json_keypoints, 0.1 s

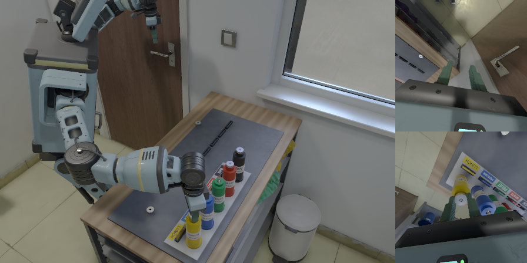R 376 -684 181, 0 0 -100, -2 100 0, 26. L 404 267 358, 8 -1 -100, 17 99 0, 39. Base. Camera 242 -1277 1025, 18 75 -64, 97 -24 0
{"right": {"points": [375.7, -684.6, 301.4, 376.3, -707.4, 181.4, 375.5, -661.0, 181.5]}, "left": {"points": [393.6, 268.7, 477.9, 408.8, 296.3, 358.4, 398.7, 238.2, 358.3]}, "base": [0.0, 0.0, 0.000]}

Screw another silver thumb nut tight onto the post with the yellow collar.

{"right": {"points": [375.7, -684.5, 301.7, 382.0, -711.6, 181.6, 369.8, -656.6, 181.8]}}
